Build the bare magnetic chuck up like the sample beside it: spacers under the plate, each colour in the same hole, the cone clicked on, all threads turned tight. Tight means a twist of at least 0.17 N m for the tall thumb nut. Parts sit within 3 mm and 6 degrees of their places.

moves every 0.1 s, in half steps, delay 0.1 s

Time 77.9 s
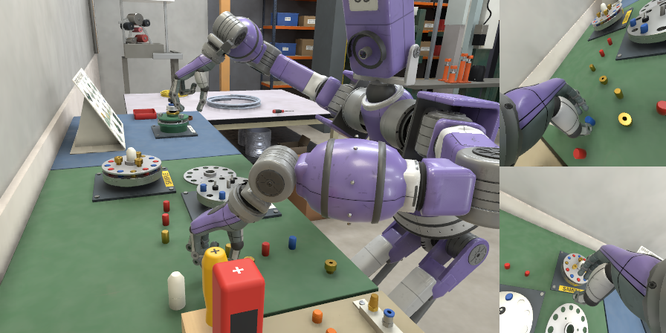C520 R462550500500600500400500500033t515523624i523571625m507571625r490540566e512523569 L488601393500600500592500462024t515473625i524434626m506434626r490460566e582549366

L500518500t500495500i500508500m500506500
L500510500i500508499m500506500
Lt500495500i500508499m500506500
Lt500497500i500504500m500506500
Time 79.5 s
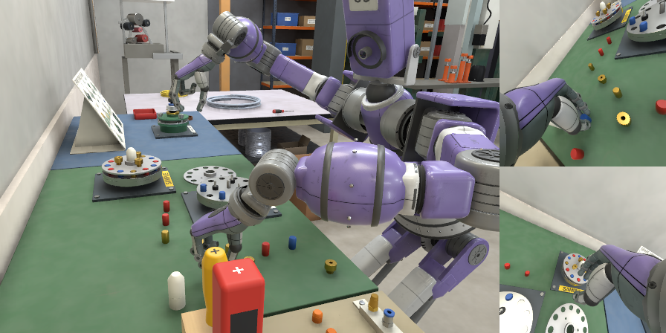C520 R462550500500600500400500500033t515523624i523571625m507571625r490540566e512522569 L489600394500600500592500462008t515467625i524445625m506443625r490459559e582550366

L508460578500504500500
L510472594500504500500t500493498i499504499m500504499r500499499
L514482600500506500500t500492498
L514484598502506498500t500491498i499505499r500499498
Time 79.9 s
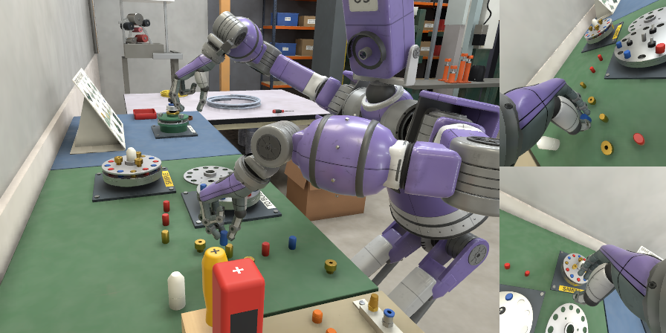C520 R462550500500600500400500500033t515523624i523571625m507571625r490540566e512523569 L491592411500600499591500459008t515467625i524445626m506443625r490458559e579545367

L514484600502506498500t501491497e462482517
L512482600500506500500i499505498r500499498e457478521
L512484598500506500500m500505498e455478525
L512484600502506500500e450478530
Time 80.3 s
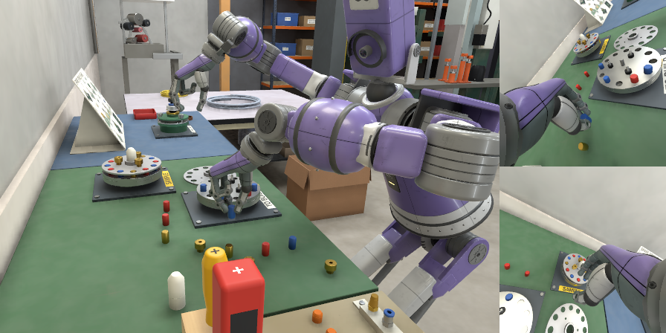C520 R462550500500600500400500500033t515523624i523571625m507571625r490540566e512522569 L493589433500600500589500455008t515467624i524446626m506443626r490457556e572542371

L512484598502506500500e447478536
L512480600e444474541
L514484598500504500500t500492498i499504499m499504498e444478545
L514482598500506500500e443478551
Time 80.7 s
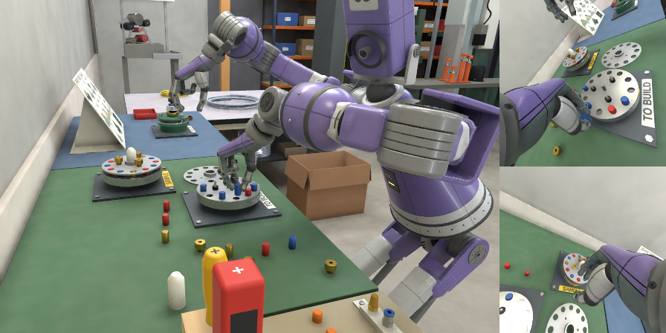C520 R462550500500600500400500500033t515523624i523571625m507571625r490540566e512522569 L496585454500600500588500452008t515467624i524446625m507443626r490457556e560537378

L514484598500506500500e445478556
L512484600500506500500t500494499e446474562
L512492600502506500500r500501501e447478570
L511502592502506500500i499503499m500503499r500501502
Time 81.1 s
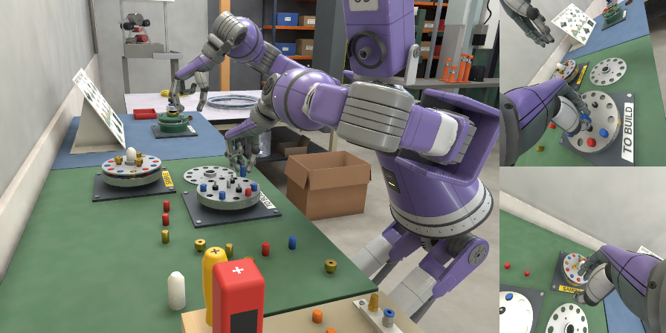C520 R462550500500600500400500500033t515523624i523571625m507571625r490540566e512522569 L499582476500600500585500448008t515467624i524446626m506443625r490457556e548531390

L508528564
L506548533
L502538512
L500514502
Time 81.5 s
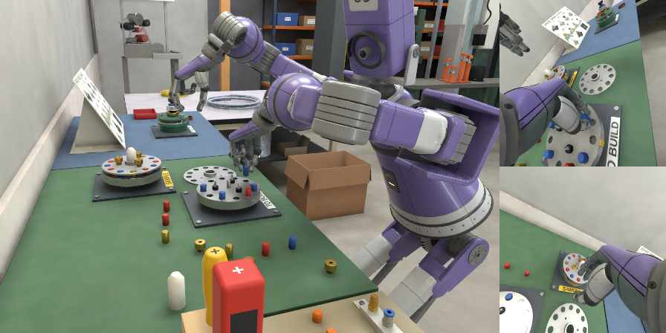C520 R462550500500600500400500500033t515523624i523571625m507571625r490540566e512522569 L500589488500600500584500446008t515467625i524446626m506443626r490458558e540532401

hold
hold
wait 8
L500504502
L500510504
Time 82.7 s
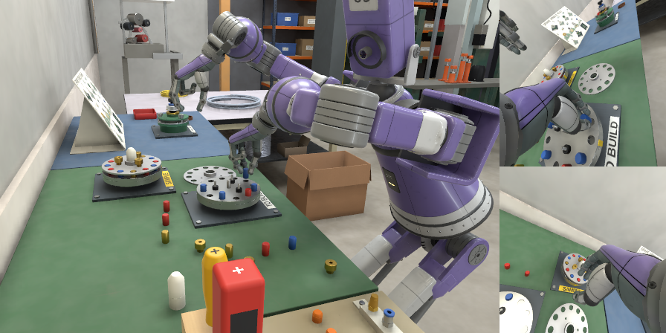C520 R462550500500600500400500500033t515523624i523571625m507571625r490540566e512522569 L500589488500600501584500446008t515467625i524446626m506443626r490458558e539534401

L500514504498500500500
L500516502
L500518500
L500516500
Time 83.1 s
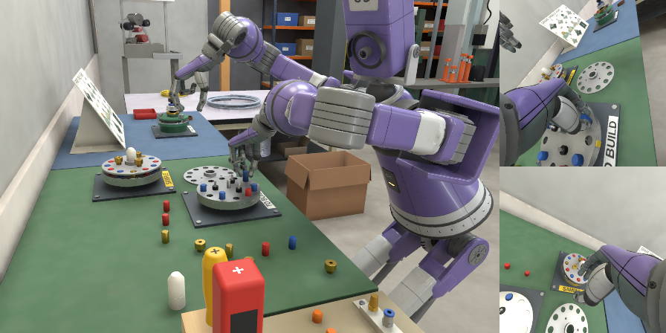C520 R462550500500600500400500500033t515523624i523571625m507571625r490540566e512522569 L500592488500600500584500446008t515467625i524446626m506443626r490458558e539535402

L500510500
hold
hold
Ri500499500m500499500 L500500500500502500500t500497499i500501499m500502499
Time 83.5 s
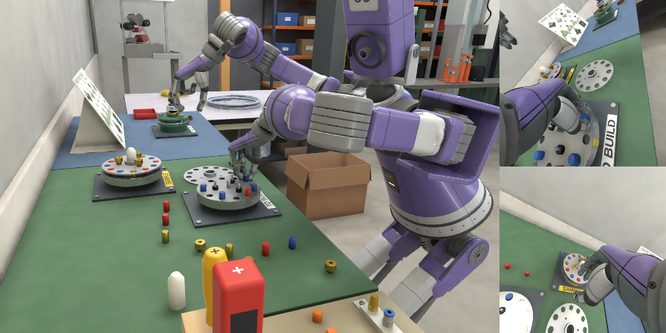C520 R462550500500600500400500500033t515523624i523571625m507571625r490540566e512522569 L500594488500600500584500446008t514467625i524446626m506443626r490458558e538536402

Lt500501500i500501500m500501500
Li500499500m500499500
L500496500t500501500i500498500m500498500
L500480500t500502500i500497500m500497500
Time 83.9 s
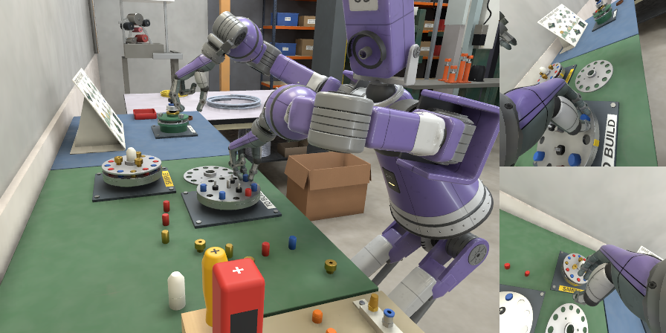C520 R462550500500600500400500500032t515523624i523570625m507570625r490540566e512522569 L500594488500600500584500445010t514469625i524445626m506442626r490458558e538536402

R499504496 L499462494t500503500i500497500m500497500e511472493
R493530475500498498500 L498456466500494500500t500507500i500489500m500492500r500501503
R486558454500496498500 L496462433500486500500t501509500i499486500m500489500r500501505
R481572443500494500500 L493472408500482500500t501506500r500501505
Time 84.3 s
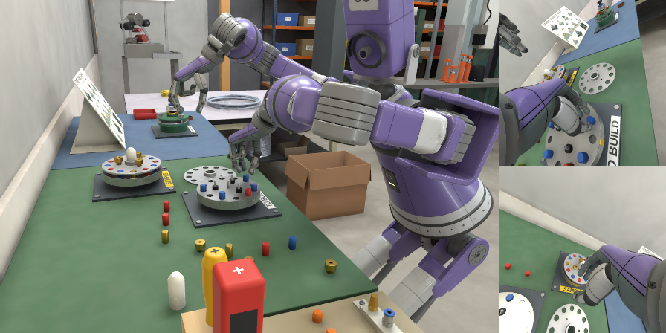C520 R462551499500600499400500499032t515523624i523570625m507570625r490540566e511523567 L500589487500600500584500446015t514471625i524442626m506439626r490458558e541532399

R479572443500494502500 L494480401500480500500r500501505e556496436
R481572443500494500500 L494480401500478500500i500499500e560496439
R483572443500494500500 L494482401500478500500e561496445
R481574441500494502500 L495484399500478500500t500499500
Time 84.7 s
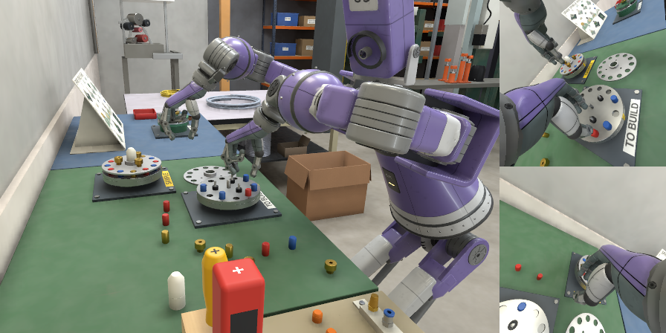C520 R457568486501600500400501495032t515523624i523570625m507570625r490540566e506528559 L499582465500600500592500460034t515478625i523429626m506429626r490459565e553531386

R481572443500494502500 L495484399498480500500
R483570445498494500500 L494484403498480498500
R483570445498494500500 L494482403500478498500
R484572450500496502500 L494482403500478500500e556502471
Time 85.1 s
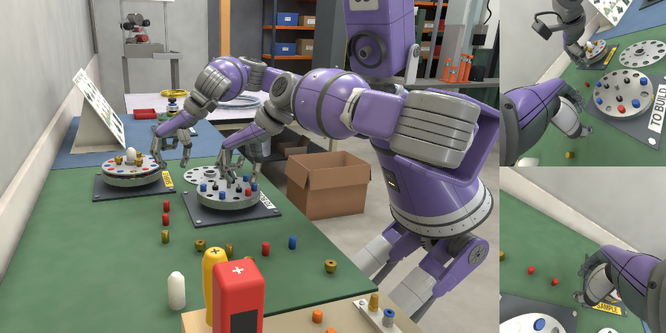C520 R453584473501600500400501490032t515523624i523570625m507570625r490540566e501535548 L498579443500600500597500475033t515477625i524429626m506429626r490460566e566533376

R487568458500496502500 L494482401498480500500
R491542477 L495482399498480500500
L494484401500478500500
R500500500 L494484403500478500500
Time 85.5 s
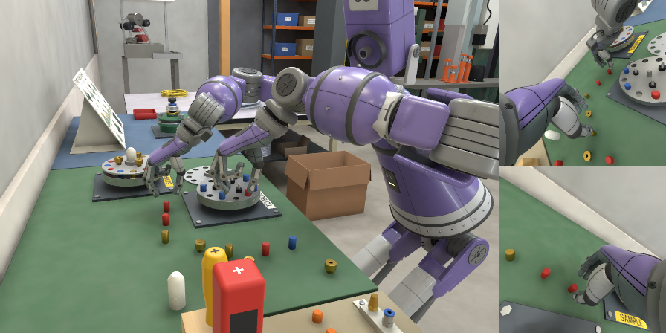C520 R450597465500600500401500487032t515523624i523570625m507570625r490540566e498541540 L496575422500600500600500490033t515477625i524429626m506429626r490460566e578534370

L494484403498480500500
L495492409498482500500e529502492
L496500419498482500500
L496502451
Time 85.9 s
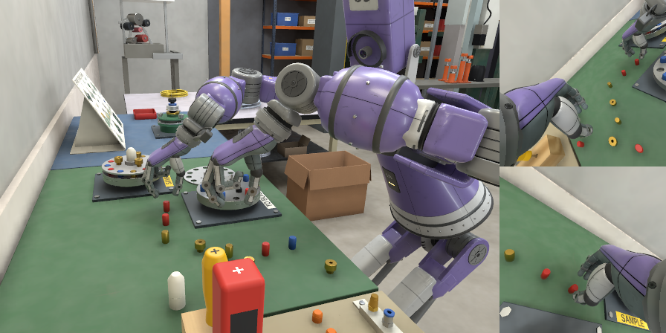C520 R450597464500600500401500487032t515523624i523570625m507570625r490540566e498542540 L495572401500600500600500505033t515477625i524429626m506429626r490460566e585536367

L498502482500496500500
hold
hold
hold
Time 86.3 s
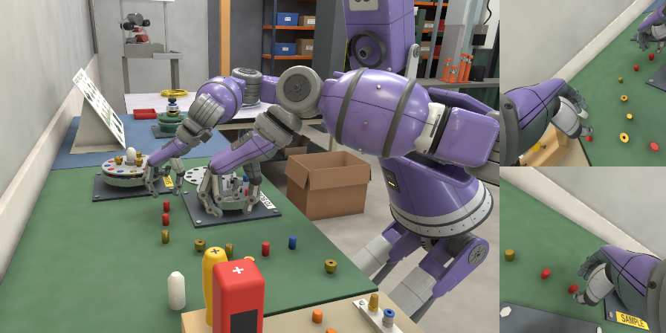C520 R450597465500600500401500487032t515523624i523570625m507570625r490540566e498541540 L495572395500600500599500510033t515477625i524429626m506429626r490460566e587537366

hold
R500516500t500504500i500495500m500495500
R502530500
R502534498t500504500i500495500m500495500
R500526498t500504500i500495500m500494500
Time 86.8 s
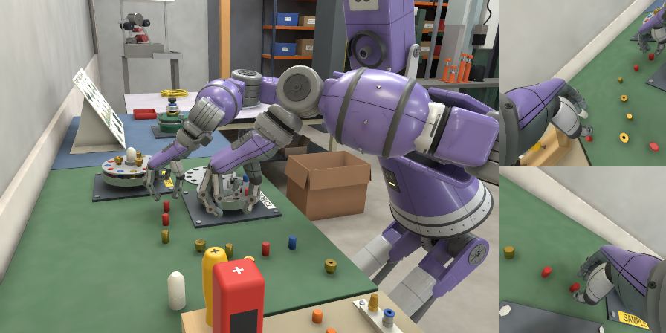C520 R450600465500600500401500487026t515526624i523566626m507566625r490540566e498543540 L495572395500600500599500510033t515477625i524429626m506429626r490460566e587537366

R500516500i500495500m500495500
R500508500t500503500i500495500m500494500
R500504500t500503500i500494500m500494500
R500502500t500504500i500494500m500494500
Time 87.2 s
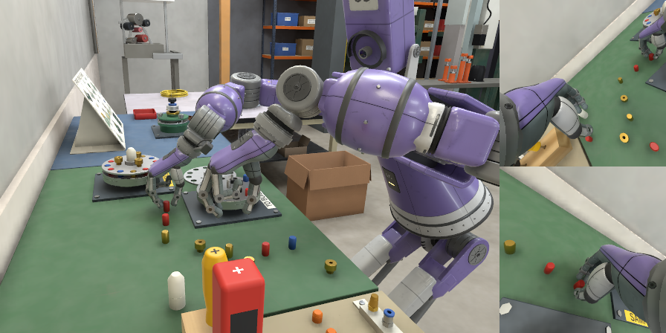C520 R450604464500600500401500487016t515530624i523561626m507560626r490540566e498545540 L495572395500600500599500510033t515477625i524429626m506429626r490460566e587537366

Ri500494500m500494500
Rt500499500m500499499
Rt500505499i500498499m499498498
Rt500510497i499497498m499496497r500500497
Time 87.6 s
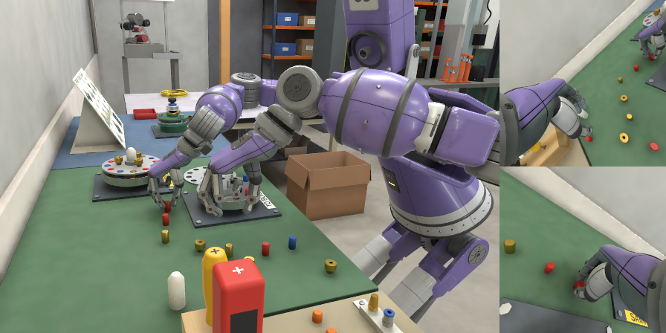C520 R450604464500600500401500487010t515530625i524555626m507555626r490540566e498545540 L495572395500600500599500510033t515477625i524429626m506429626r490460566e587537366

Rt501509498m500497499
Rr500500497
R500498500t501506499i499496499r500500497
R500494500r500500497
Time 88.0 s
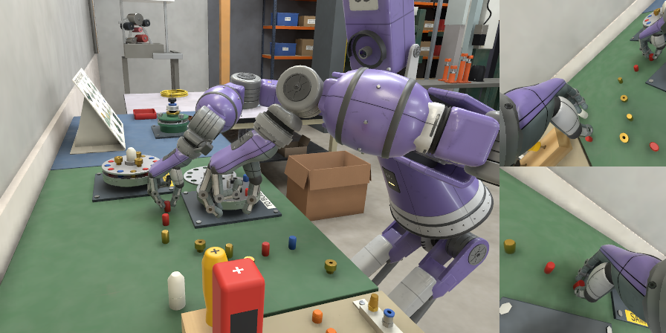C520 R450604464500600500401500487009t515532624i524556626m507555625r490540563e498545540 L495572395500600500599500510033t515477625i524429626m506429626r490460566e587537366

R500486500m499497499r500500497
R504472502t500507498i499495498r500501498e502480502
R524452515r500501498e505468521
R549434530m500497499e511458540
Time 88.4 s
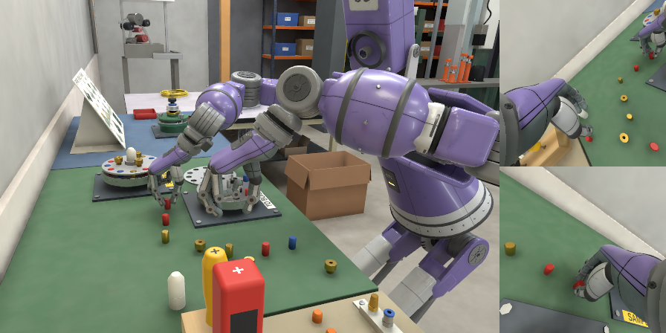C520 R451601465500600500401500487008t515532624i524556626m506555625r490540560e498543540 L495572395500600500599500510033t515477625i524429626m506429626r490460566e587537366

R569440543t501508498r500501499
R580454550t501509498r500501499
R575480546i499495498m500496498r500501498
R562502538r500501498
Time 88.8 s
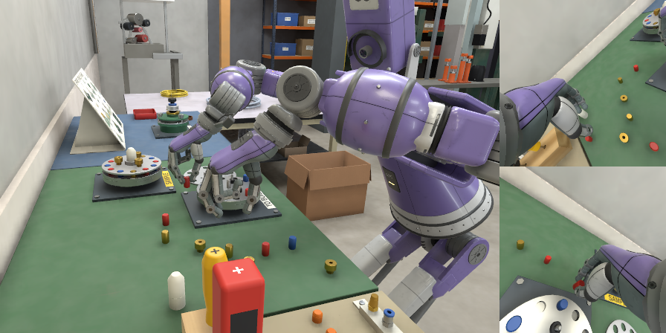C520 R464589473499600499401499487008t515532624i524556626m506555626r490542558e501536552 L495572395500600500599500510033t515477625i524429626m506429626r490460566e587537366

R537508523
R513504510
hold
R500500500
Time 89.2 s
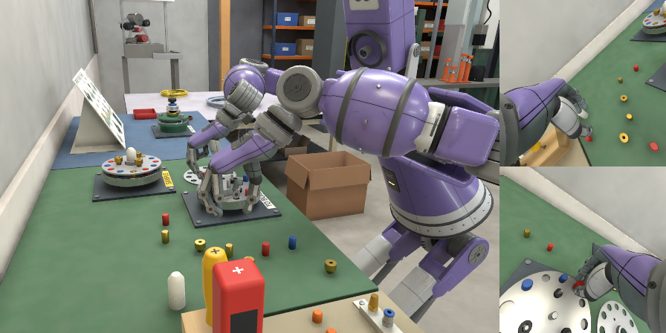C520 R473589478499600500401499487008t515532625i524556625m506555625r490543556e503536558 L495572395500600500599500510033t515477625i524429626m506429626r490460566e587537366

hold
hold
hold
R498504500
R496510501
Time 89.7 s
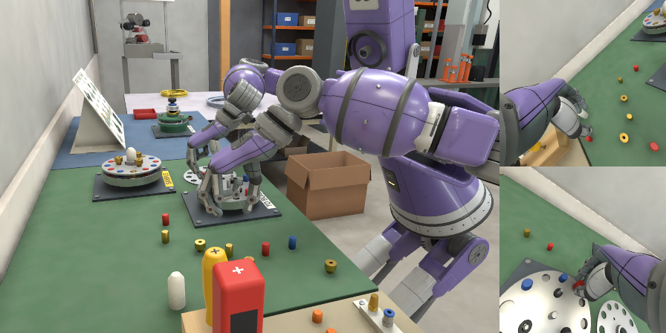C520 R473589478500600500401500487008t515532625i524556625m506555625r490543556e503536557 L495572395500600500599500510033t515477625i524429626m506429626r490460566e587537366

R498514502
R500516500
R500516500
R500514500t501509497i498494498m500497499
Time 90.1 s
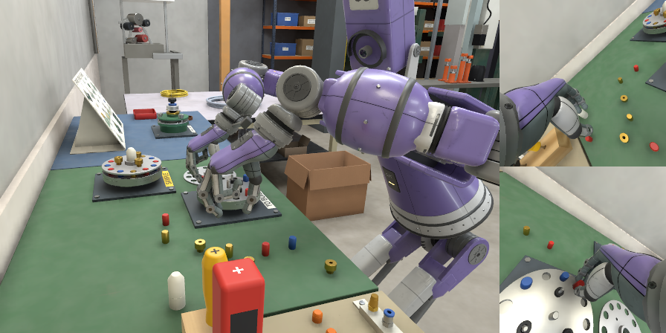C520 R472592478500600500401500487008t515532625i524556625m506555625r490543556e503537557 L495572395500600500599500510033t515477625i524429626m506429626r490460566e587537366

R500510500
R500504500
hold
hold
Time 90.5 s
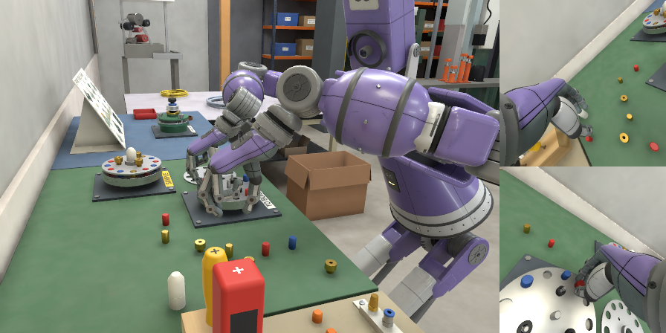C520 R472594478500600500401500487008t515533624i524556626m506555626r490543556e502538557 L495572395500600500599500510033t515477625i524429626m506429626r490460566e587537366

Rt500505499i500497499m500498499
R500500500500502500500t500500501i500499500m500499500
Rt500499500i500501500m500501500
R500496500t500499500i499502500m500502500
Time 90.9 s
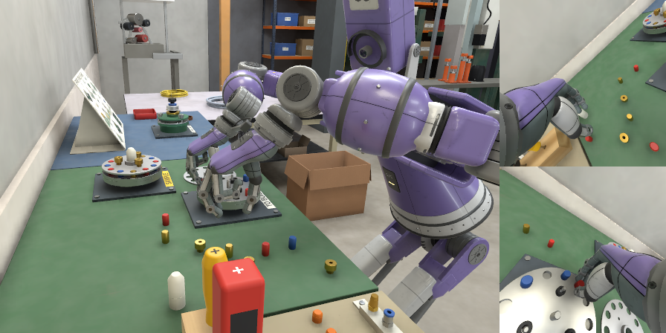C520 R472594478500600500401500488010t515531625i524556626m506555626r490543556e502538557 L495572395500600500599500510033t515477625i524429626m506429626r490460566e587537366

R500480500t500498499i500503500m500503500
R497462496t500497500i500503500m500503500
R485462474500496500500t500492500i500510500m500512500r500499504
R470474448500492498500t500492500i500511500m500513500r500499505
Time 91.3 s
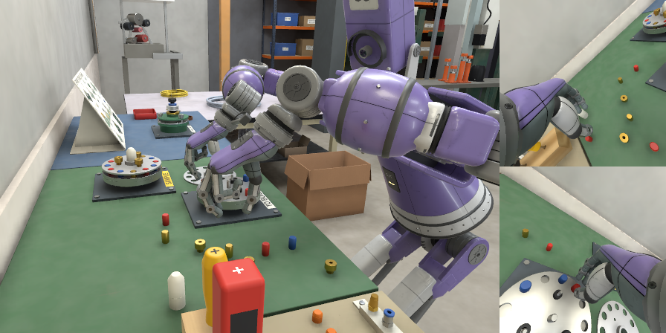C520 R471589477500600500401500488016t515529624i524560626m506558626r490543556e503536557 L495572395500600500599500510033t515477625i524429626m506429626r490460566e587537366

R458498430500488500500t500495500r500499505e486494436
R453520422500486500500t500499500r500499505
R452528419500486500500r500499505
R452530417500486502500
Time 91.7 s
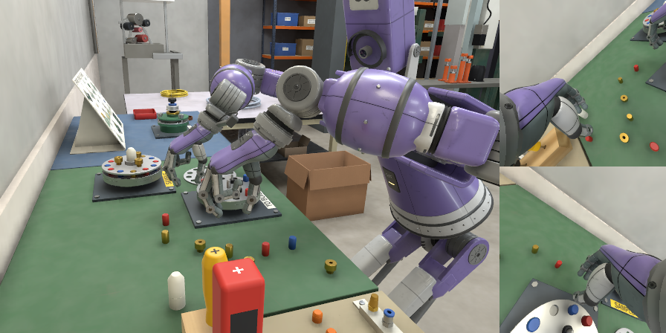C520 R463589462501600500402501479033t515523624i524570626m506571626r490541563e500535545 L495572395500600500599500510033t515477625i524429626m506429626r490460566e587537366

R455534424500486502500
R462538435498488502500
R476526463498494502500
R492510487
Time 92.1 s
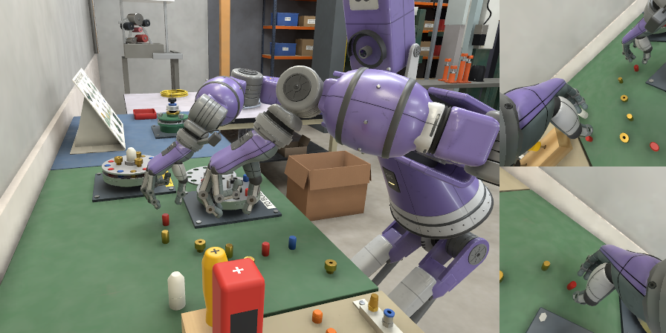C520 R454596447501600501405501470033t515523625i524570626m506571626r490541566e498541529 L495572395500600500599500510033t515477625i524429626m506429626r490460566e587537366

hold
hold
hold
hold
hold
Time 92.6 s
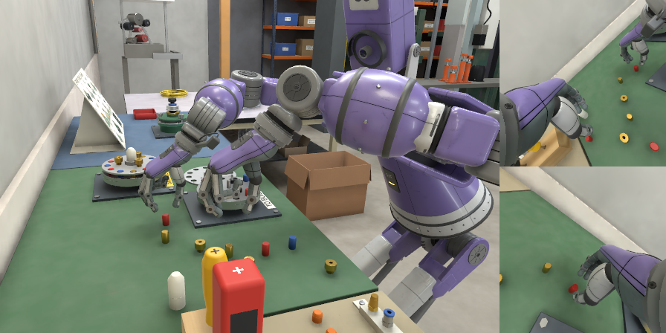C520 R454597447500600500405500470033t515523625i524570626m506571626r490541566e498542527 L495572395500600500599500510033t515477625i524429626m506429626r490460566e587537366

R500516500t500506500i500494500m500494500
R500530500
R500534500i500493500m500494500
R500526500t500505500i500493500m500494500
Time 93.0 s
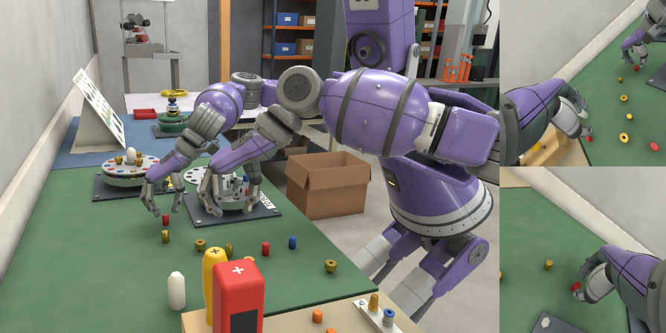C520 R454601447501600500405501470023t515528625i524565626m506566626r490541566e498543527 L495572395500600500599500510033t515477625i524429626m506429626r490460566e587537366

R500518500t500504500i500493500m500494500
R500510500t500504500i500493500m500494500
Rt500505500i500493500m500494500
Rt500505500i500493500m500494500
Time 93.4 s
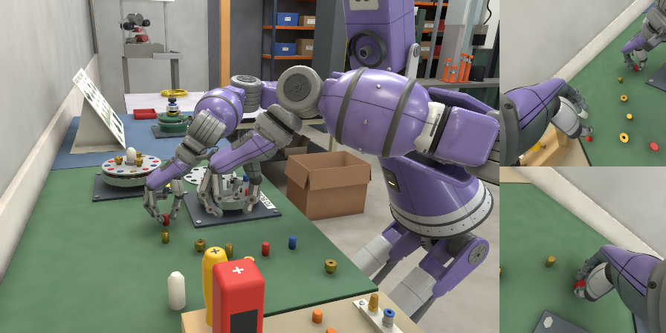C520 R454604447500600500405500470011t515532625i524557626m506559626r490541566e498545527 L495572395500600500599500510033t515477625i524429626m506429626r490460566e587537366

Rt500503499i499497499m500498499
Rt501507497i499496497m500497497r500500499
Rt501510496i498496497m500496497r500500497
Rt501509497m500497498
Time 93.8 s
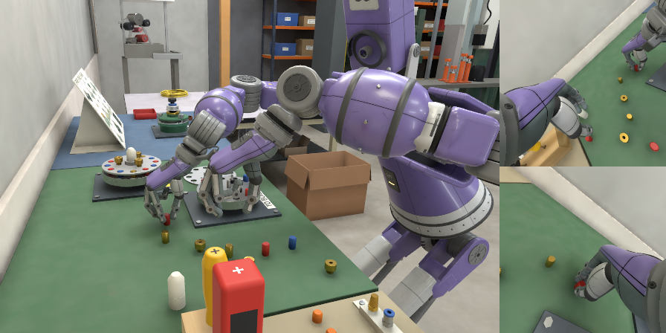C520 R454604447500600500405500470008t515532624i524554626m506557625r490541565e498546527 L495572395500600500599500510033t515477625i524429626m506429626r490460566e587537366

Rt500506499i499498499r500500497
Rr500500497
R498498500
R498494500t500506498r500501497
